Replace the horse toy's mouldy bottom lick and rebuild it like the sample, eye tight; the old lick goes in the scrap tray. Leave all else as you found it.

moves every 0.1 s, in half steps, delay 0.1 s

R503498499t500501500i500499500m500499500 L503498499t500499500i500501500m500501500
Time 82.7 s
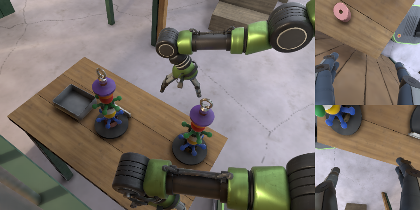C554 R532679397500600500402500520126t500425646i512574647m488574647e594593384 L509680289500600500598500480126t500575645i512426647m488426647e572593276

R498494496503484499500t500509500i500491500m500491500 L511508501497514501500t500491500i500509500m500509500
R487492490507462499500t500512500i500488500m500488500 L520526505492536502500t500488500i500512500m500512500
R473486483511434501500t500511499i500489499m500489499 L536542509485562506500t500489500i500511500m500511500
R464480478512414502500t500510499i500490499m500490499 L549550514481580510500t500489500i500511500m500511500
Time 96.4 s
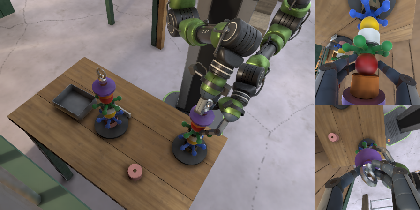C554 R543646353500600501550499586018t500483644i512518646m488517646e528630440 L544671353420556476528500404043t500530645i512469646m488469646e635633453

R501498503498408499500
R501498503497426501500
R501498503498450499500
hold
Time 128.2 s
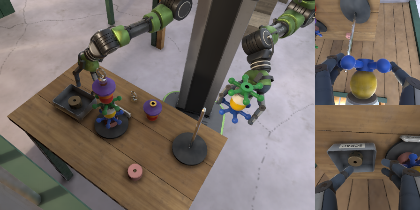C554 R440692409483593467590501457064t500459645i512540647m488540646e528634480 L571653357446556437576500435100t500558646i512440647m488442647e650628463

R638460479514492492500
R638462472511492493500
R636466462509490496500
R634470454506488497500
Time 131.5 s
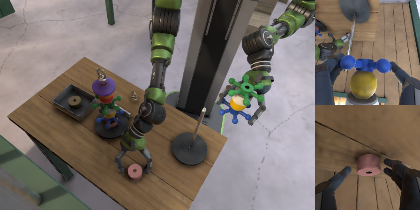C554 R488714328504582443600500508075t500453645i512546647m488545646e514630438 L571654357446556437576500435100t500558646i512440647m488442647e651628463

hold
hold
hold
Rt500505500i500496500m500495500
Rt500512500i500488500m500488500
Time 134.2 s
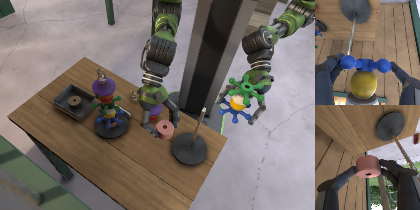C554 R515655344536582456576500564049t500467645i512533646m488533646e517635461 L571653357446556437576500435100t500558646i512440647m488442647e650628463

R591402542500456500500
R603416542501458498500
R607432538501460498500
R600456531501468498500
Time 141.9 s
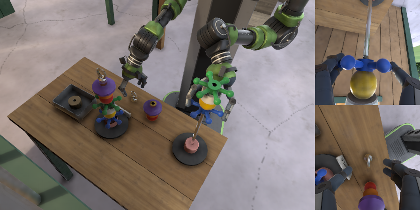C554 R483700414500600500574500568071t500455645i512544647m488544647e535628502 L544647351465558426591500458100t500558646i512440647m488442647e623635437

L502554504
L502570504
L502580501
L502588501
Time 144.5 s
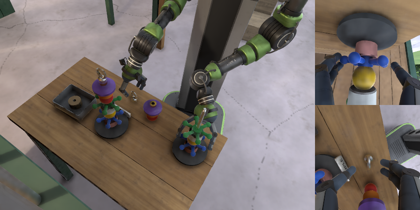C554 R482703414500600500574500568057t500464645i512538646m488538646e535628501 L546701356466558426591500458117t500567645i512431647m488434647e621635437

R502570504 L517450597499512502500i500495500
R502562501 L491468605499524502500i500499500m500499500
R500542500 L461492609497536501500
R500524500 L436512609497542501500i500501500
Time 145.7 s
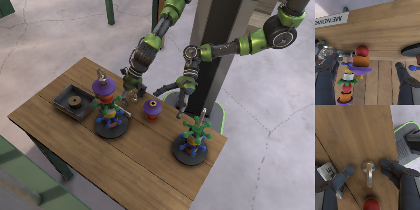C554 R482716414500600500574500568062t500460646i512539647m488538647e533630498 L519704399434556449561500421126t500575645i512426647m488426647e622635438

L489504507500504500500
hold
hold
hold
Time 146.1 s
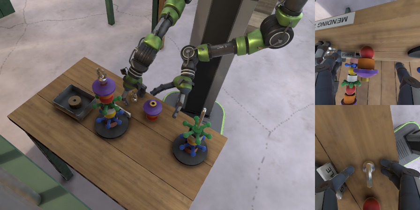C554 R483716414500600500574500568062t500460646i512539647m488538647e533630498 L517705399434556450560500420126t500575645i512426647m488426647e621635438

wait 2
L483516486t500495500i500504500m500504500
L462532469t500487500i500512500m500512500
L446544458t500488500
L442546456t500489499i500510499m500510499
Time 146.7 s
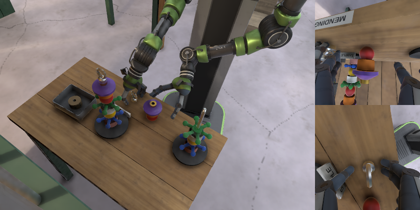C554 R483716414500600500574500568062t500460646i512539647m488538647e533630498 L514708397433556450560500420115t500566646i512435647m488435647e614635438

L453538465t500489500i500510500m500510500
L468528475t500488500i500511500m500511500
L484514488t500487500i500512500m500511500
L494506494t500495500i500510500m500511500
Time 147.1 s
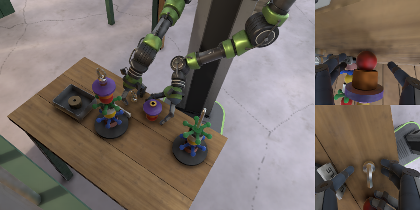C554 R482716414500600500574500568062t500460646i512539647m488538647e533630498 L506714391434556450560500420088t500552646i512447647m488447647e603633437

Lt500495500i500504500m500504500
Li500504500m500504500
Lt500494500i500503500
Lt500499500i500502500
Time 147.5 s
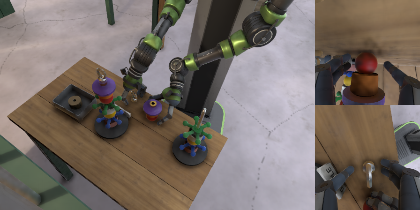C554 R483716414500600500574500568062t500460646i512539647m488538647e533630498 L506714390434556450560500420075t500546645i512454647m488454647e602633437

Rt500508500i500492500m500492500 Lt500492500i500509500m500509500
Rt500512500i500488500m500488500 Lt500488500i500512500m500512500
Rt500512500i500488500m500488500 Lt500488500i500512500m500512500
Rt500512500i500488500m500488500 Lt500489500i500512500m500512500
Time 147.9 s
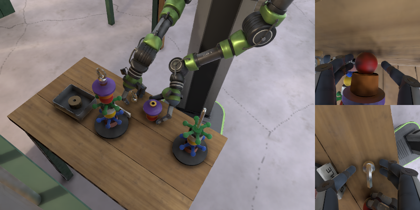C554 R483716414500600500574500568045t500468646i512531647m488530647e533630498 L505714390434556450560500420055t500536646i512464647m488464647e602633437

Rt500513500i500488500m500488500 Lt500497499i500503499m500503499
Rt500512500i500488500m500488500 Lt500493498i500505498m500504498
Rt500505498i500496499m500496499 Lt500487496i500509497m500508497
Rt500507496i500495497m500494497 Lt500487496i500511498m500509498
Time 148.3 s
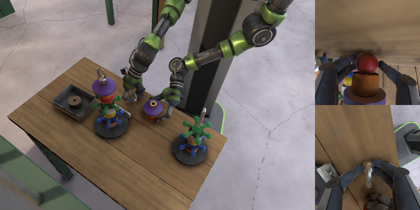C554 R483716414500600500574500568021t500481646i512519647m488519647e533630498 L506714390434556450560500420046t500531645i512468646m488469646e602633437

Rt500513494i500491496m500491496 Lt500485496i500513498m500511498
Lt500486497
R502478501t500513496i500490497m500489497 L502480501
R503446499t500512496 L502446501
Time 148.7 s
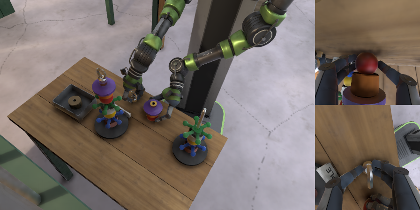C554 R483716414500600500574500568019t500482644i512518646m488519646e533630498 L506714390434556451560500420044t500530644i512468646m488469646e602633437

R509410489500498500500 L508406493
R518384471500494500500i500489497m500489496 L521376484500502500500
R529374449498490499500 L534362473499506502500
R536378428498486499500 L543358465499510502500
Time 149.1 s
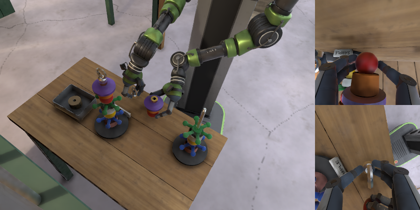C554 R484703412500600500573500569019t500482644i512518646m488518646e532629500 L507700389434557451559500419044t500530645i512468647m488470646e615635437

R540386412498486496500 L549360459499512502500
R540396401498486496500 L552362453499514502500
R539402394498486496500 L554362450499516502500
R540408389498486496500 L556364449499518502500
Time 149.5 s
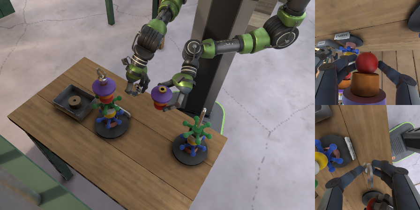C554 R490685398502600498567500574019t500482644i512518646m488518646e525632493 L514679382430557456554500416044t500530645i512468647m488470646e629635439

R540414385499488497500 L562366448499518502500
R541418383499490497500 L564370447499520502500
R540420380498492499500 L568374440499520502500
R539422377498492499500 L571380435497520501500
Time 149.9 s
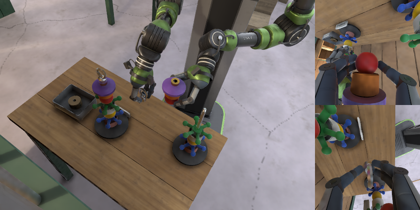C554 R496671379503600498562500578019t500482644i512518646m488518646e519635474 L524658374426557464544501410044t500530645i512469647m488470646e637634444

R540424376498494499500 L579392425497520501500
R540426376498494499500 L586408417497520501500
R542428377 L585432419497518501500
R542428377 L574456429497514501500
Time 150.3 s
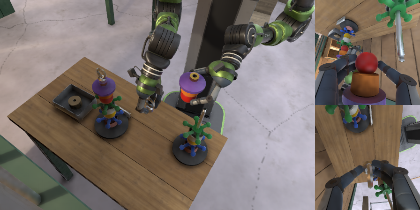C554 R502659359503600498559500581019t500482644i512518646m488518646e517634452 L536641362422556473534501406044t500530645i512468647m488470646e635634449

R544428378 L555476448
R544428378500500500500 L534488469499504502500
R544428378 L518494485500502500500
R547428377502502501500 L506498497
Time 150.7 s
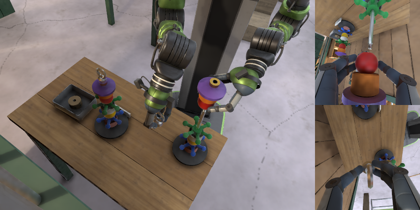C554 R509648338503600498559500581019t500482644i512518646m488518646e518627430 L545637353420556476529500404044t500530645i512469647m488470646e632634449

R546428379501504503500
R548426378501504503500
R547426380501506503500
R549424381501508503500
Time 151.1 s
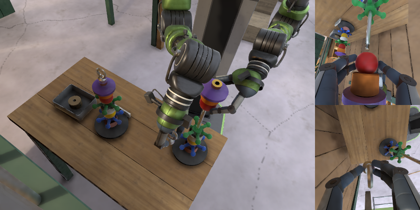C554 R516637318502600499560499580019t500482644i512518646m488518646e522613410 L545637352421556476529500404044t500530645i512469647m488470646e632634449

R545428392501508503500
R537438411500508504500
R525454439
R511472467
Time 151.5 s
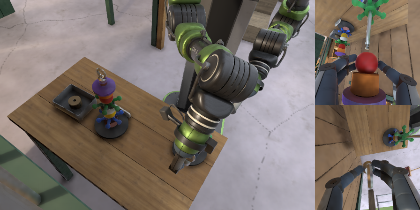C554 R523626301500600500564500577019t500482644i512518646m488518646e526597395 L545637352421556476529500404044t500530645i512469647m488470646e632634449

R504486489
hold
hold
hold
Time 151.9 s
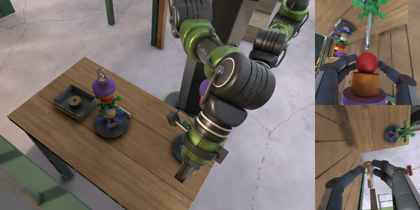C554 R524624298500600500564500577019t500482644i512518646m488518646e527595393 L545637352421556476529500404044t500530645i512469647m488470646e632634449

hold
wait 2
R497498505 L498498503
hold
hold
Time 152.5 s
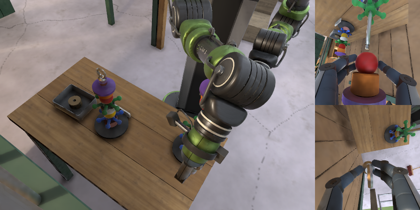C554 R524624298500600500564500577019t500482644i512518646m488518646e527595393 L545637352421556477529500404044t500530645i512469647m488470646e632634449

R500498504t500511497i500489496m500488496
hold
hold
L497502505501500498500
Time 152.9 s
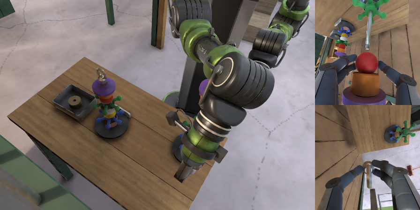C554 R524624298500600500564500577019t500482645i512518646m488518646e527596393 L545637352421556477529500404044t500530645i512469647m488470646e632634449

L494506506500500496500
L493516505
L495526504
L498532503
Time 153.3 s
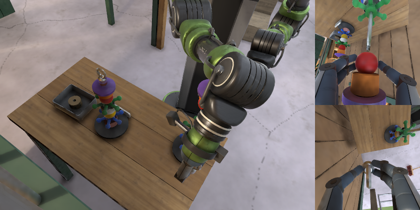C554 R524624298500600500564500577019t500481645i512518646m488518646e527596393 L544640353422558477528500404044t500530645i512469647m488470646e632634449

L501538503
L501546503
L501560503
L501574503
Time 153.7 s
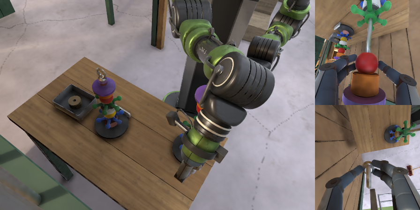C554 R524624298500600500564500577019t500481645i512518646m488518646e527596393 L544647353422558477528500404044t500530645i512469647m488470646e633634451

R501498507 L498580503
R509498533501490498500 L498576503
R520500566499478497500 L498562503
R535502600499468497500 L498546503
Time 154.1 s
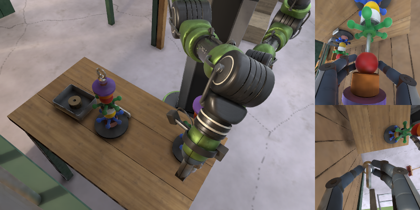C554 R526624301500600500561500579019t500481645i512518646m488518646e527599396 L544660353422558477528500404044t500530645i512469647m488470646e635634452

R541502622498464499500 L498532503
R547506632500464500500 L500524504
R547510637500464500500 L499520502
R548520635502464501500 L499522502
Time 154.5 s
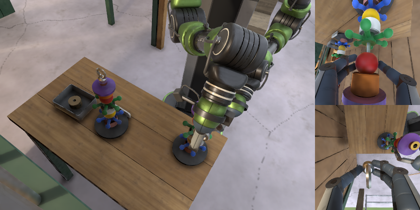C554 R533625321501600499544501590019t500481645i512517646m488518646e528614411 L544665353422558477528500404044t500530645i512469647m488470646e635634452

R544528633502466501500 L499524502
R544538630502466501500 L499530502
R539546626502468501500 L498534503
R532544606502474501500 L498524503i500513497m500510499
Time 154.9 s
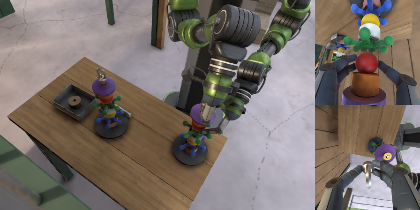C554 R540631341500600499526501596019t500481645i512517646m488518646e528625428 L544670353422558477528500404044t500530645i512469647m488470646e635634452

R524538580503482499500
R515524550503488499500
R508514527 L499504502
R502506513
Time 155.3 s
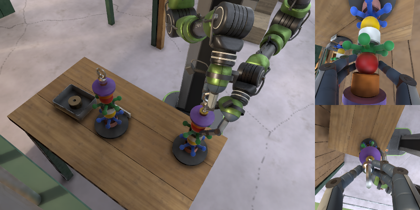C554 R543636352500600500518500598019t500481645i512517646m488518646e527629438 L544671353421557476528500404044t500530645i512469646m488470647e634634452

hold
hold
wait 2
R501510503500490500500t500519492i500485494m500485494 Lt500479494i500518495m500515496
R501522503500482500500t500520491i500484494m500484493 Lt500478493i500519495m500516496
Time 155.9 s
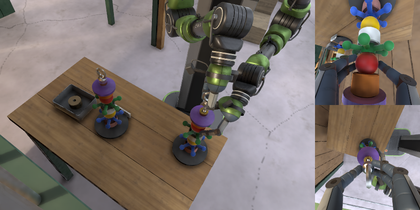C554 R543636352500600500517500598019t500481645i512517646m488518646e527629438 L544671353421557476528500404044t500530645i512469646m488470647e634634452

R500528504500476500500t500521490i500483493m500482492 Lt500477493i500521494m500518496
R498528503500478500500t500521491i500482493
R498522503
R498520503
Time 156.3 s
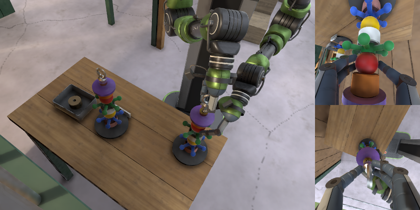C554 R544641352500600500506500600018t500483645i512517646m488518646e526630441 L544671353421557476528500404043t500530645i512469646m488470646e634634452

R498518503
R499516502500504500500
R499510502500536500500
R499506502500572500500
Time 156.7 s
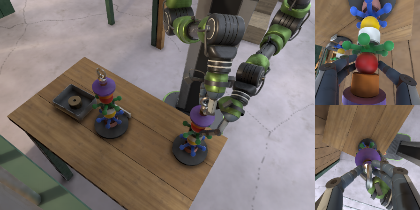C554 R543644352500600500505500600018t500482645i512517646m488518646e526631442 L544671353421557476529500404043t500530645i512469646m488470646e634634452

R498500503500602500500
R500500504499614502500
R500500504499614502500
R501500503499606502500
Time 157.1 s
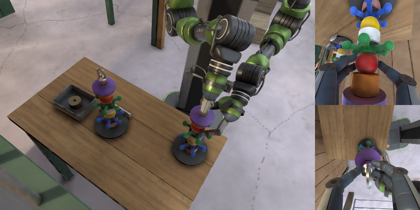C554 R543644353500600501555499584018t500482645i512517646m488517646e529629438 L544671353421557476529500404043t500530645i512469646m488470646e634634452

R501500503499592502500
R499500502499576502500
R499500502500550500500
R499500502500526500500
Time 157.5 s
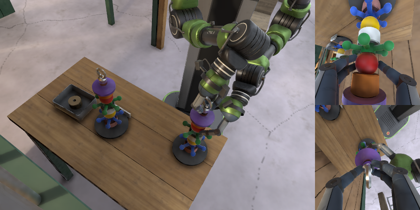C554 R543644353500600500588500547018t500482645i512517646m488517646e532627433 L544671353421557476528500404043t500530645i512469646m488470646e634634452

hold
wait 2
Rt500516493i500487495m500486495
Rt500506498i500495499m500495499
Rt500499500i500501500m500501500
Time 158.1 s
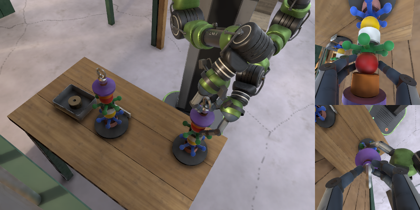C554 R543644353500600500591500541021t500480645i512518646m488519646e532626432 L544671353421557476528500404043t500530645i512469646m488470646e634634452

Rt500498500i500502500m500502500
Rt500497500i500503500m500503500
Rt500497500i500504500m500504500
R501498503t500488500i500513500m500513500
Rt500481500i500520500m500520500
Rt500475500i500525500m500525500
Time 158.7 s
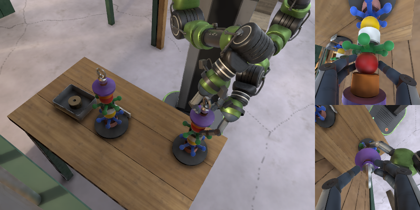C554 R543644353500600500591500541045t500468645i512531646m488531646e532626432 L544671353421557476528500404043t500530645i512469646m488470646e634634452

R499498502t500473500i500527500m500527500
hold
Rt500489500i500511500
hold
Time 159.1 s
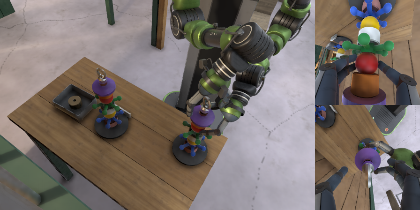C554 R543644353500600500591500541097t500442646i512556647m488556647e532626432 L544671353421557476528500404043t500530645i512469646m488470646e634634452

Rm500502500
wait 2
R499498506500494500500
R495492525500466500500
R492484546500434500500
R484472560500408500500
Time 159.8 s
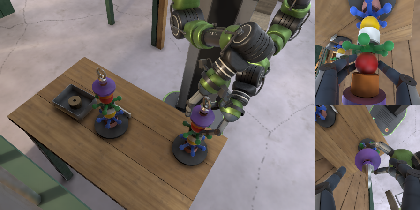C554 R543644354500600500587500548100t500441646i512558647m488558647e531628436 L544671353421557477528500404043t500530645i512469646m488470646e634634452

R478466563500396500500
R473472556500394500500
R473484547498398499500
R491494541498426499500
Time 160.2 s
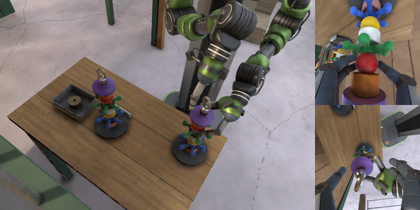C554 R540639364500600501548500588100t500441646i512558647m488558647e525632448 L544671353421557476528500404043t500530645i512469646m488470646e634634452

R513498537498458499500
R535498540500484500500
R548500541
R557500530
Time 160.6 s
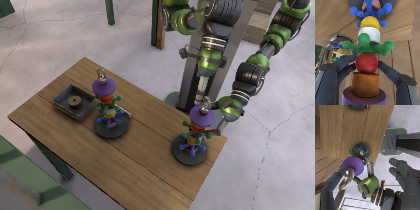C554 R541639369500600500525500597100t500441646i512558647m488558647e524633453 L544671353421557476528500404043t500530645i512469646m488470646e634634452

R561500509
R555498480
R539500455t500501500
R512500442
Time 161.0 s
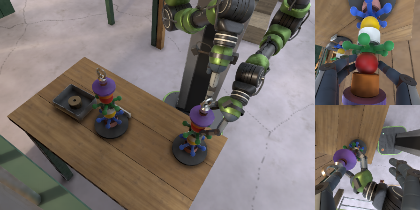C554 R551639371500600500525500597099t500442646i512558647m488558647e527633451 L544671353421557476529500404043t500530645i512469646m488470646e634634452

R482500442
R455500461
R439500486t500497499
R442498518t500496499
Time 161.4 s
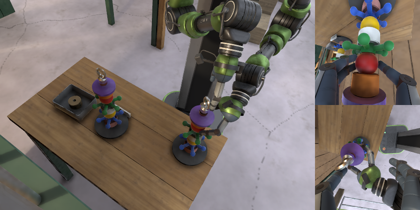C554 R549639362500600501524499597097t500443646i512558647m488558647e527632446 L544671353421557477528500404043t500530645i512469646m488470647e634634452

R455498543
R483498559
R509498562
R538500547t500502501
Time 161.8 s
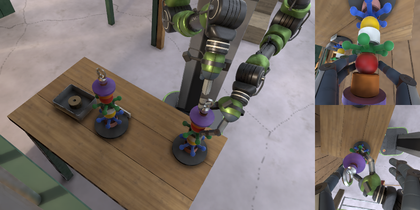C554 R542639368500600500524500597104t500437644i512558647m488558647e524633452 L544671353421557476528500404043t500530645i512469646m488470647e634634452

R555500524t500504501
R559500494t500505501
R551498467t500505501
R526500446
